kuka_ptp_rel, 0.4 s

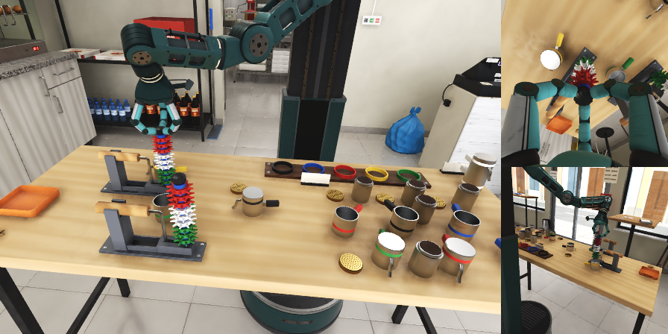R joints 58 48 51 -39 -114 -75, 295 -467 196, 0 0 -100, 100 9 0, 22, tips 0 -20 136, 16 9 135, -17 10 135. Torso joints 839. Base. Camera 1001 -203 521, -86 -2 -51, -4 100 3

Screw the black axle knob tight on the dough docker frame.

PTP_REL {A1 -0.35, A2 -1.17, A3 2.80, A4 -0.95, A5 0.69, A6 -3.02}
GRIP(24.0)
SET_thumb({thumb_x 0.0, thumb_y -10.4, thumb_z 5.3})
SET_index({index_x 10.3, index_y 6.0, index_z 6.8})
SET_middle({middle_x -11.1, middle_y 5.5, middle_z 6.9})
